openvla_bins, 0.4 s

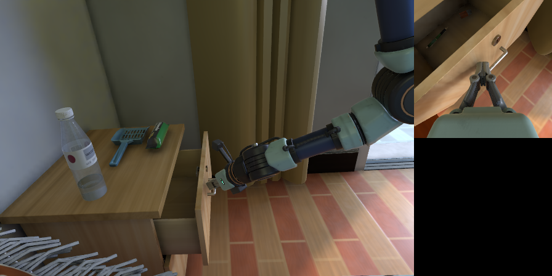R 16 143 756, -47 37 80, 73 -35 59, 0. Base. Camera 616, -9 -88 -46

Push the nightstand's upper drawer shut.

70 131 132 123 111 132 0 128 128 128
